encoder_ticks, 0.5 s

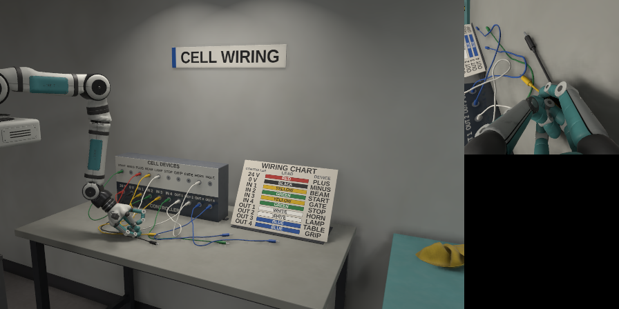R joints 22 84 105 39 -52 -136, 433 -287 14, 28 -65 -71, 31 76 -57, 15, tips 0 28 98, 7 -3 142, -7 -11 122, -3 5 142, -26 -8 109. Torso joints 953. Base. Camera -724 -1244 643, 89 42 -20, 43 -90 1
2302,3005,3247,2490,1456,503,15,0,28,98,7,-3,142,-7,-11,122,-3,5,142,-26,-8,109,953,0,0,2048

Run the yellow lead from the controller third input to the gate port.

2295,3007,3250,2495,1453,508,14,0,28,100,2,1,138,-9,-13,118,2,0,138,-26,-8,108,953,0,0,2048
